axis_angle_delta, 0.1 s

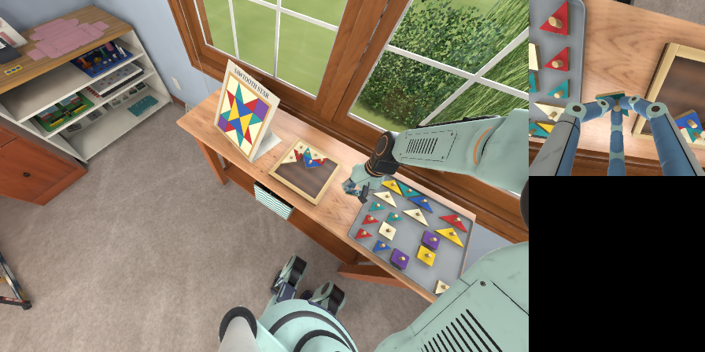R 421 136 86, -1 -1 -100, 31 95 -2, 7, tips 0 -11 146, 11 6 146, -10 5 146. Base. Camera 32 247 689, 35 27 -90, 60 -80 0

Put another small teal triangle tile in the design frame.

position: -0.5 6.3 0.0; rotation: 0.02 0.02 1.00 17.5; gripper: 0.0; thumb: 0.0 0.6 -0.3; index: -0.9 -0.4 -0.5; middle: 0.9 -0.5 -0.5
